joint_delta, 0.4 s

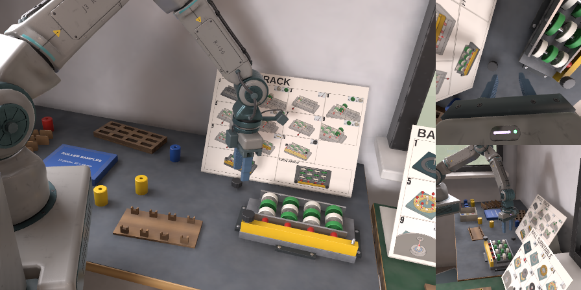R joints 41 55 -31 98 42 39 -11, 301 -477 86, 0 0 -100, -99 -11 0, 45. Torso joints 599. Base. Camera -526 -219 648, 85 -20 -50, -19 -98 7

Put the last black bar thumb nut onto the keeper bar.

R532493572464402491265500 B500500500
